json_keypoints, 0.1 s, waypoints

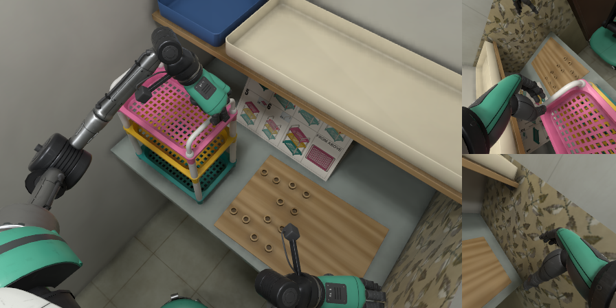R 421 -168 323, 30 -19 -94, 56 -76 33, 96, tips 15 -12 123, 21 106 124, 4 106 125, -13 107 122, -28 104 102. L 504 313 412, 25 23 -94, -11 97 21, 12, tips 14 -33 125, 25 -61 126, 6 -59 125, -10 -43 56, -22 -42 51. Camera 170 -72 1094, 36 34 -87, 68 -73 0
{"right": {"points": [384.8, -145.2, 435.1, 388.3, -123.6, 303.7, 453.4, -211.5, 342.1], "thumb": [15.0, -12.1, 123.1], "index": [21.1, 105.7, 124.2], "middle": [4.0, 106.4, 125.3], "ring": [-12.5, 106.7, 121.6], "little": [-28.1, 104.4, 102.2]}, "left": {"points": [474.7, 285.5, 524.9, 502.4, 328.4, 415.1, 505.9, 297.0, 408.4], "thumb": [14.4, -32.9, 124.6], "index": [24.7, -61.0, 126.2], "middle": [6.1, -59.5, 125.1], "ring": [-10.4, -42.8, 56.2], "little": [-22.2, -42.2, 50.8]}}

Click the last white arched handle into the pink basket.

{"right": {"points": [387.9, -148.6, 434.2, 391.8, -127.2, 302.7, 456.7, -215.2, 341.5], "thumb": [14.9, -12.0, 123.1], "index": [21.1, 105.6, 124.2], "ring": [-12.6, 106.7, 121.6]}, "left": {"points": [462.6, 290.0, 545.7, 484.1, 335.6, 433.1, 491.0, 279.0, 426.1], "thumb": [14.9, -18.1, 124.1], "index": [23.7, -75.3, 125.1], "middle": [6.1, -74.8, 125.1], "ring": [-10.3, -41.1, 61.9], "little": [-22.1, -41.0, 54.0]}}
